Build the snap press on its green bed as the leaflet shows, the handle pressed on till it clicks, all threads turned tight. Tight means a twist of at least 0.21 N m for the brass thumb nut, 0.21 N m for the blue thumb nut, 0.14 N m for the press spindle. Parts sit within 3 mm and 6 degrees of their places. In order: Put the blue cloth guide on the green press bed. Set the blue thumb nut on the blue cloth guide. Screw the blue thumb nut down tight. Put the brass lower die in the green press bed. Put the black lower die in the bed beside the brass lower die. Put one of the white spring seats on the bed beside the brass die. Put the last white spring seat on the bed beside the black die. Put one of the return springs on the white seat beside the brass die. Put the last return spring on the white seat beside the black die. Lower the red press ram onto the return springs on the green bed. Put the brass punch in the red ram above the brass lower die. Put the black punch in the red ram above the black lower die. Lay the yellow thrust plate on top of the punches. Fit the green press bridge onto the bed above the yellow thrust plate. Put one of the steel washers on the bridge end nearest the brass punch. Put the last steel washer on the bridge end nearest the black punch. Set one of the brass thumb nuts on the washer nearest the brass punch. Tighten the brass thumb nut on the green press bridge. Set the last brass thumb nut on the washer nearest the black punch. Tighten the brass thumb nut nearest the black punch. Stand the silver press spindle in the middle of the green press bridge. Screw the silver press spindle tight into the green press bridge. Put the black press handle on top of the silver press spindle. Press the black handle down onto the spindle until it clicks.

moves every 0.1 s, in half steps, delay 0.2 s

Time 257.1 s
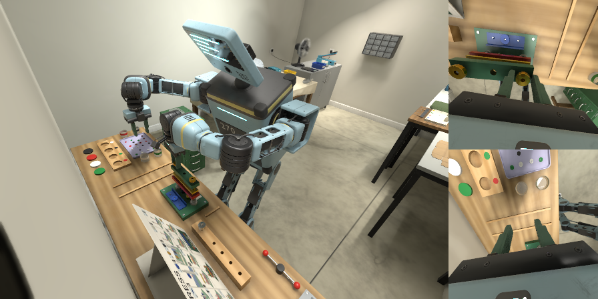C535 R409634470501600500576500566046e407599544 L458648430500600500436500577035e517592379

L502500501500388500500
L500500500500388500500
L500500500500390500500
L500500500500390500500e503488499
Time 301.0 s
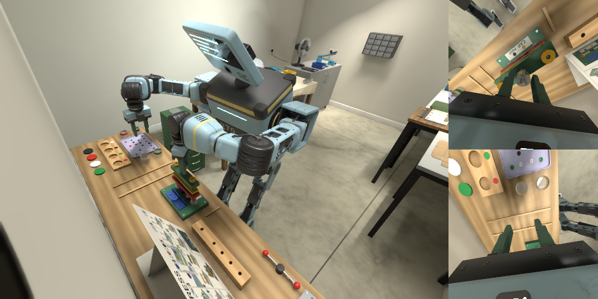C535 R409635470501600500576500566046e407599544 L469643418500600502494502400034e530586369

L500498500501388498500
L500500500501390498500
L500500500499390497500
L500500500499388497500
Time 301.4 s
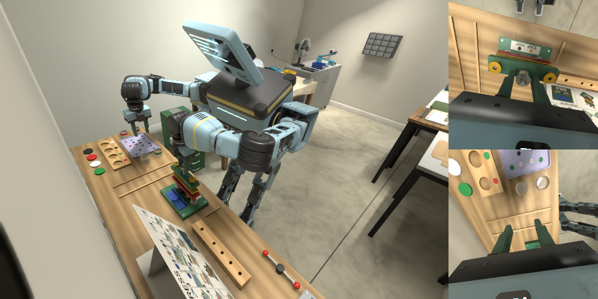C535 R409635470501600500576500566046e407599544 L469643418500600503571502430034e530583370

L500500500498388499500e501478506
L500500500500390500500
L500500500501398498500
L500502500501436498500
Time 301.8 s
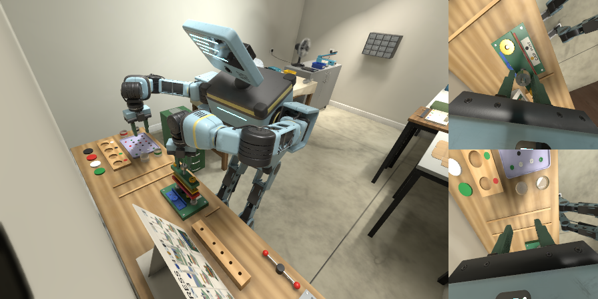C535 R409634470501600500576500566046e407598544 L469642418500600502600500507034e530579370

L500498500500478500500
hold
L500500500500500500500
hold
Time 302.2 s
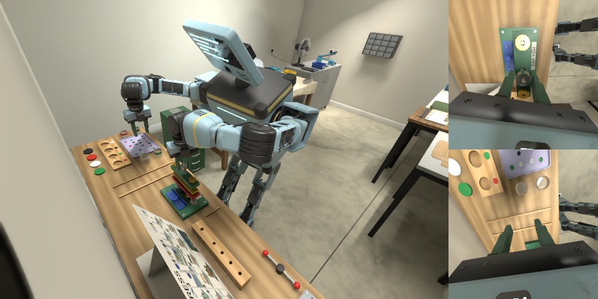C535 R409635470501600500576500566046e407598544 L469643418500600502590499545034e530577371

L500500500500508500489
L500500500500548500500
L500502500499590502500
L500502500499608502500
L500502500499610502500
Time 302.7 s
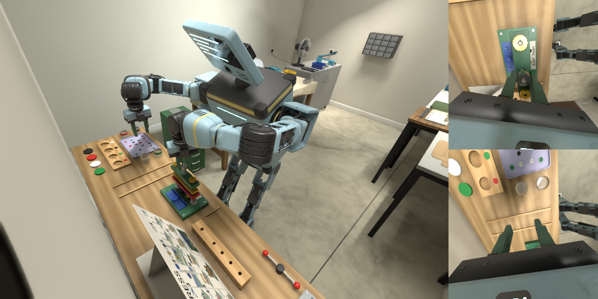C535 R409635470501600500576500566046e407598544 L469643418500600502595499530027e530578371

L500502500501610503495e499512497
L500502500501612503500
L500502500501612503500
L500502500501610503500
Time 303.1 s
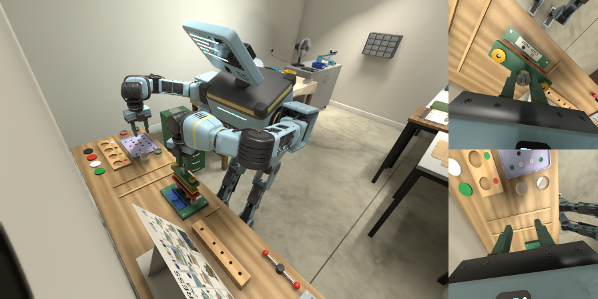C535 R409635470501600500576500566046e407598544 L469643418500600502587501450027e530581370

L500502500501610503500
L500502500502612501500
L500502500502612501500
L500502500502610501500e502508497
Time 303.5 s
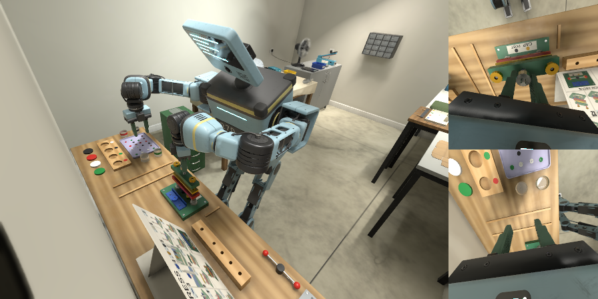C535 R409635470501600500576500566046e407598544 L469643418500600501520501402027e530585370

L500502500502610501500
L500502500502606501500
L500502500502580501500
L500502500502552501500
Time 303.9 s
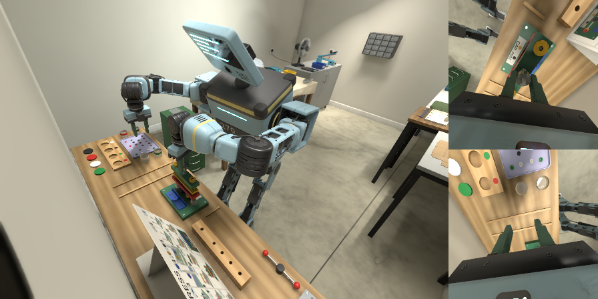C535 R409635470501600500576500566046e407599544 L469643418500600501440501420027e529587369

L500502500502540501500
L501502498502538501500
L501502498500536500500
L500502500500540500500
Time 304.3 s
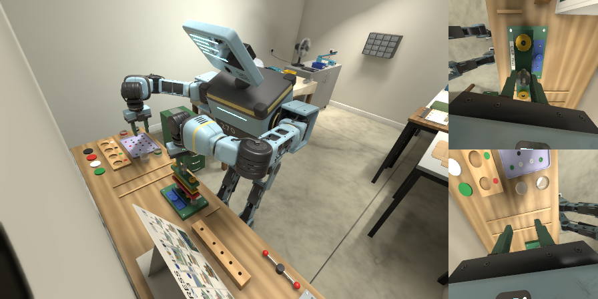C535 R409634470501600500576500566046e407599544 L469643418500600502410501457027e529589369

L500502500499568502500
L500502500499596502500e501502498
L500502500501608503500
L500502500501610503500
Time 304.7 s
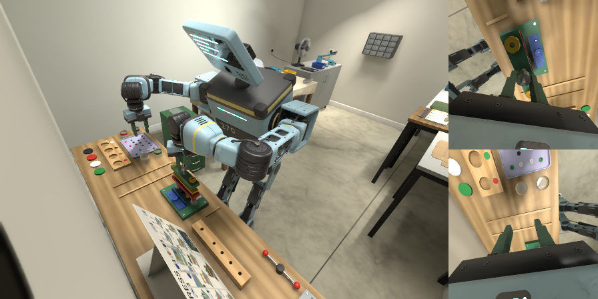C535 R409635470501600500576500566046e407599544 L469644418500600502400500494027e529590369

L500502500501612503500
L500502500501606503500
L500502500502580501500
L500502500502552501500
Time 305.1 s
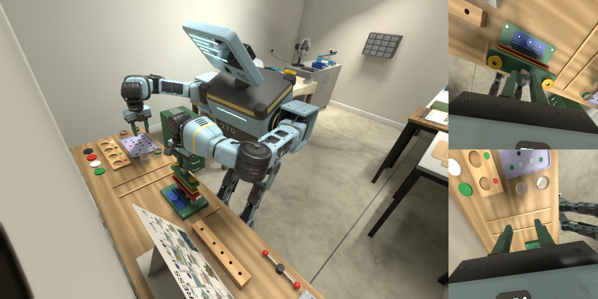C535 R409634470501600500576500566046e407599544 L469644418500600502429499570027e529592369

L500502500502540501500
L500502500502538501500
L500502500502536501500
L500502500502540501500e503496499
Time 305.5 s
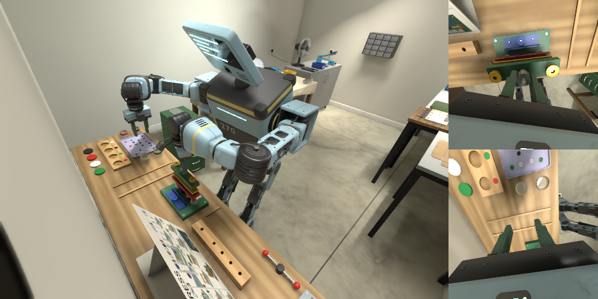C535 R409635470501600500576500566046e407599544 L469644418500600502469499595027e529593369

L500502500502568501500
L500502500502580501510
L500500500502514501507
L500500500502434501500
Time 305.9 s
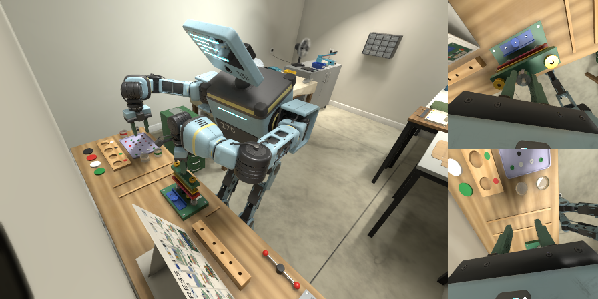C535 R409634470501600500576500566046e407598544 L469644418500600502507498600027e529593369

L500500500500396500500
L500500500499388497500
L500500500501388498500
L500500500500390500500e504488498
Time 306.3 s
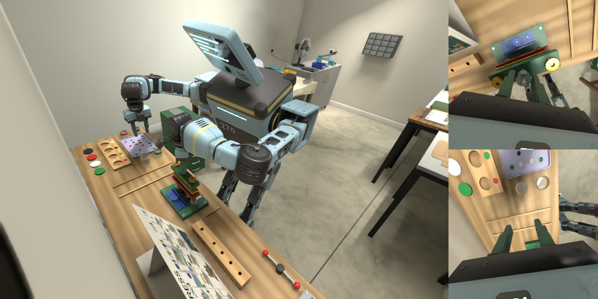C535 R409635470501600500576500566046e407598544 L469644418500600502478498598034e529593369

L500500500500390500500
L500498500501388498500
L500500500501388498500
L500500500499390497500
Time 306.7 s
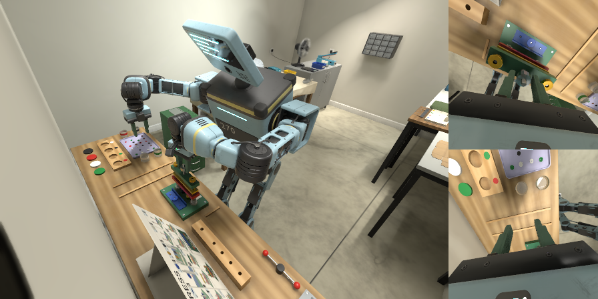C535 R409635470501600500576500566046e407598544 L469644418500600502412499548034e529591369

L500500500499390497500e498486503
L500500500500390500500
L500500500500388500500
L500500500501388498500
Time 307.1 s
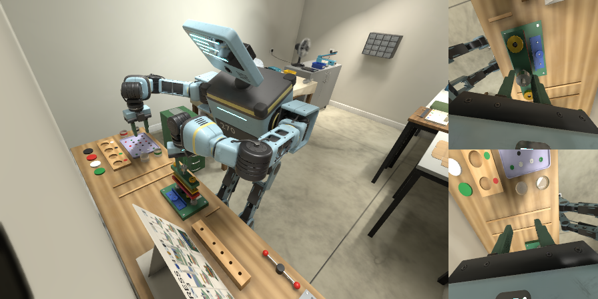C535 R409635470501600500576500566046e407598544 L469644418500600502406501466034e529589369

L500500500501390498500
L500500500499390497500
L500500500499388497500e501482503
L500500500500388500500
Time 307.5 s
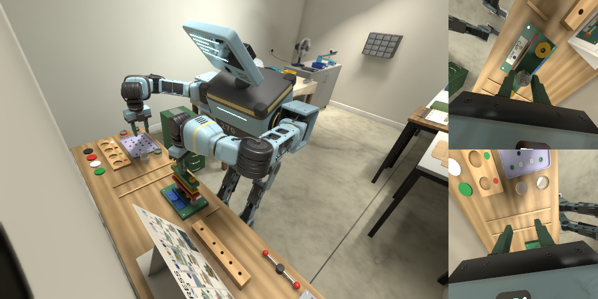C535 R409635470501600500576500566046e407598544 L469644418500600502463502407034e530588369

L500498500500390500500
L500500500499390497500
L500500500499388497500
L500500500500388500500
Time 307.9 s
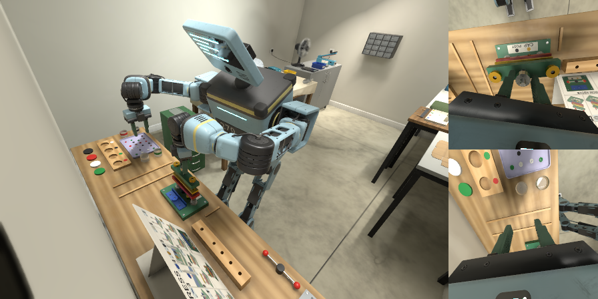C535 R409635470501600500576500566046e407598544 L469644418500600502545502411034e530585369

L500500500500390500500
L500500500501390498500e498480506
L500500500501388498500
L500498500499396497500
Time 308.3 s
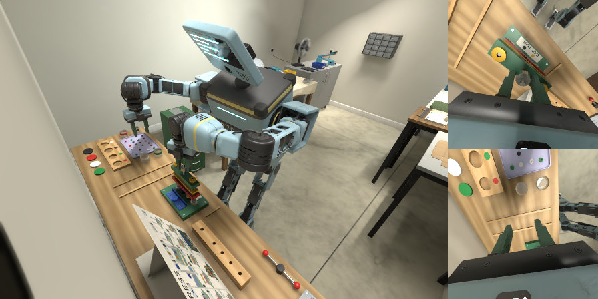C535 R409635470501600500576500566046e407598544 L469644418500600502597501475034e530582370

L500500500501436498500
L500500500500478500500
hold
hold
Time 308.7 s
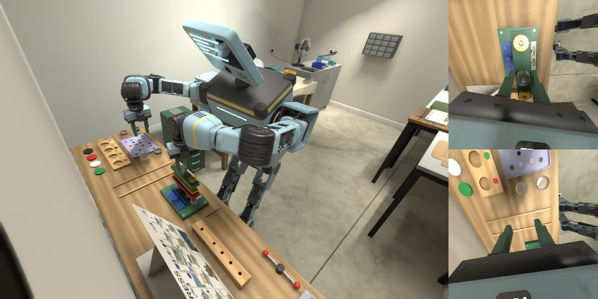C535 R409634470501600500576500566046e407598544 L469644418500600502590499543034e530579371

L500500500500548500489
L500502500500594500500
L500502500502610501500
L500502500501612503500
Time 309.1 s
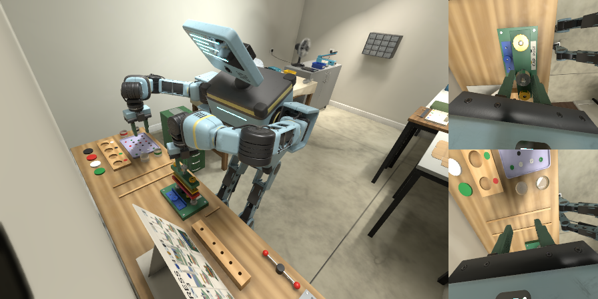C535 R409634470501600500576500566046e407598544 L469644418500600502595499531032e530579370

L500502500501612503500
L502502501499610502495e498510499
L502502501499610502500
L502502501501608503500
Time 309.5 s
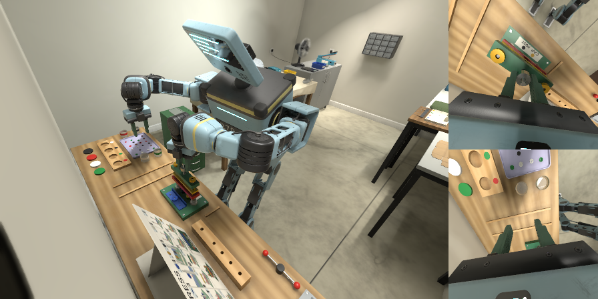C535 R409635470501600500576500566046e407598544 L469644418500600502586501450027e530584370

L502502501502580501500
L502502501502552501500
L502502501502540501500
L502502501502536501500
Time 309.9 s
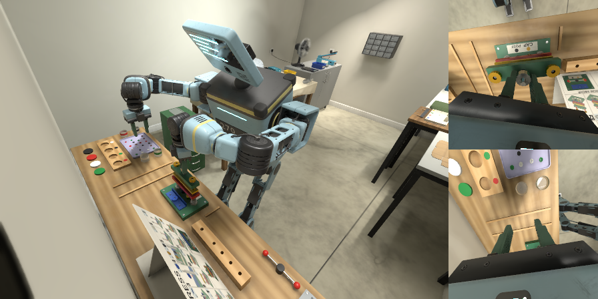C535 R409635470501600500576500566046e407599544 L469645418500600502530501405027e529586369

L502502501502536501500
L502502501502542501500
L502502501502568501500e500502500
L503502499502596501500
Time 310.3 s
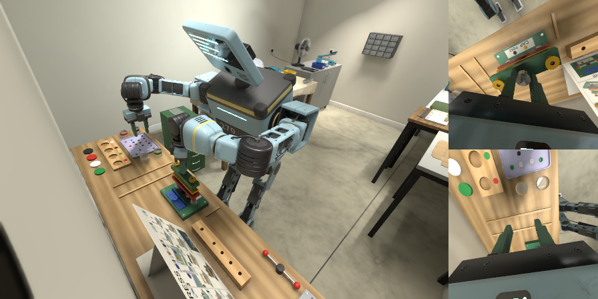C535 R409635470501600500576500566046e407599544 L469645418500600502501502400027e529587369

L503502499502608501500
L503502499502610501500
L501502498502612501500
L501502498500606500500
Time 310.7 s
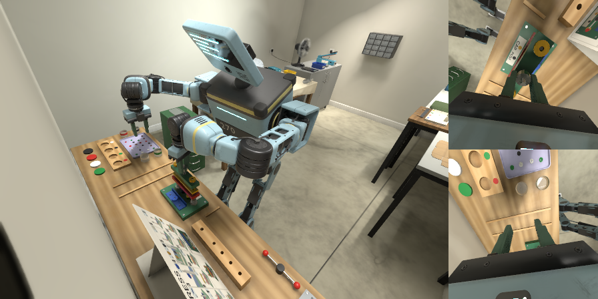C535 R409635470501600500576500566046e407598544 L469645418500600502440501420027e529588369

L501502498499580502500
L501502498499552502500
L501502498500540500500
L501502498500536500500e500498500
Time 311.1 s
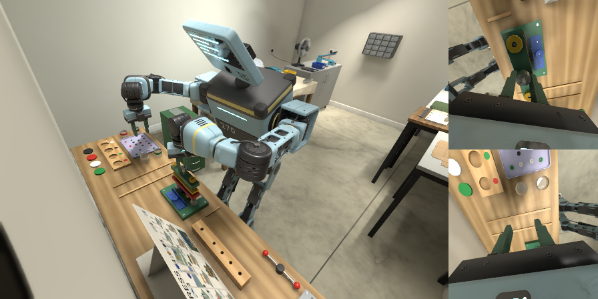C535 R409635470501600500576500566046e407598544 L469645418500600502401500483027e529591369

L501502498500536500500
L501502498500542500500
L501502498501568503500
L501502498501596503500
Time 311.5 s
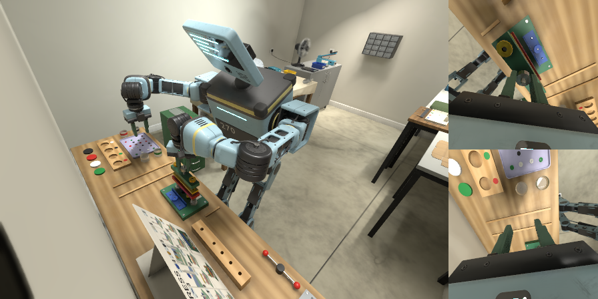C535 R409635470501600500576500566046e407599544 L469645418500600502401500512027e529591369

L500502500501608503500
L500502500501610503500
L500502500501612503500e500502500
L500502500501612503500
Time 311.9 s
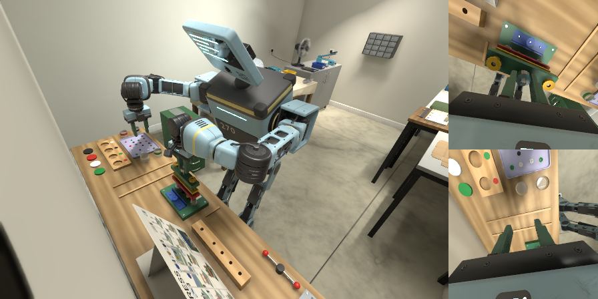C535 R409635470501600500576500566046e407599544 L469645418500600502429499570027e529593369

L500502500501610503500
L500502500502596501510
L500502500500518500507
L500500500500432500500
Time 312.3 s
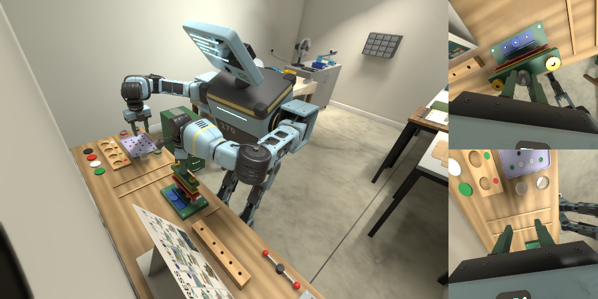C535 R409634470501600500576500566046e407598544 L469646418500600502505498600027e529594369

L500498500500396500500
L500498500500390500500e504488498
L500500500501388498500
L500500500501388498500
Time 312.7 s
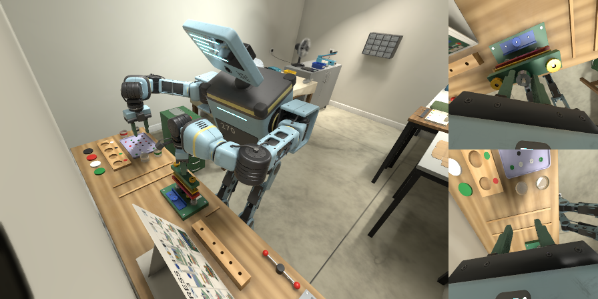C535 R409635470501600500576500566046e407598544 L469646418500600502478498598034e529594369

L500502500501388498500
L500500500500388500500
L500500500498390499500
L498500499499390497500e499486502
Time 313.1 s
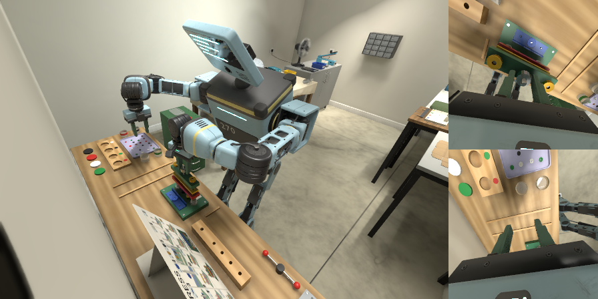C535 R409635470501600500576500566046e407599544 L469646418500600502412499548034e529592369

L498500499501388498500
L500500500500388500500
L502498501500390500500
L500498500501390498500
